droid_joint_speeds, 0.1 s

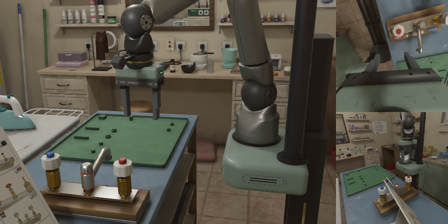R joints -49 13 4 99 -1 68 -29, 325 375 254, 0 0 -100, 99 -12 0, 69. Torso joints 525. Base. Camera 48 1176 538, 24 -92 -32, -97 -24 -3

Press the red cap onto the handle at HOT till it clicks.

[0.03, -0.43, 0.02, 0.44, 0.03, -0.01, -0.02, 0.03, 0.000, 0.000, 0.000, 0.00]
